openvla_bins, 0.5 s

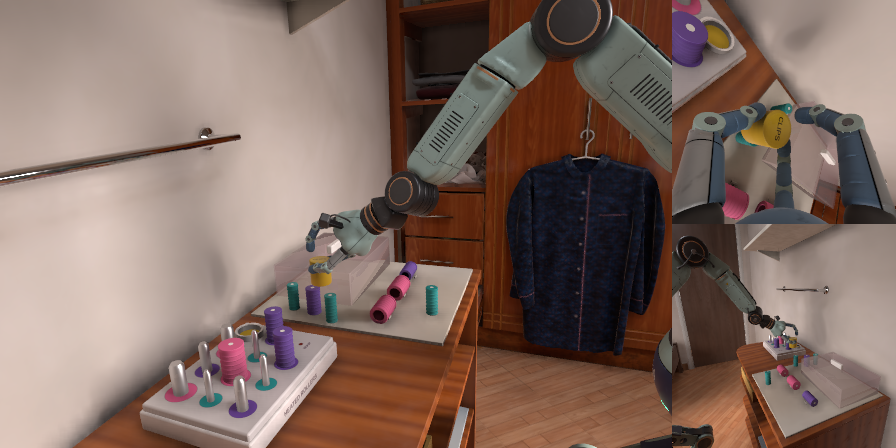R -38 68 951, -69 48 54, 16 -63 76, 41, tips 0 -32 146, 20 11 144, -27 16 146. Base. Camera 486, -7 -96 -27

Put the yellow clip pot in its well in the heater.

52 141 86 128 134 130 47 128 128 128 128 128 128 128 128 128 128 128 128
